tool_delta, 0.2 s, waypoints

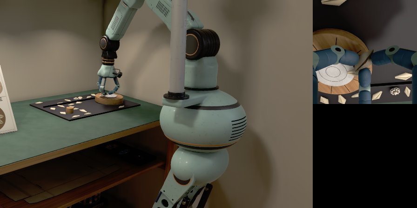R -212 455 1838, -1 100 -3, -96 -2 -29, 19, tips 0 -18 132, 16 9 132, -14 8 132. Base. Camera 518, 2 25 97, 100 -9 0

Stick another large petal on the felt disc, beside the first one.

R481491496500500523485t500503499i498497498m501499499 B500500500
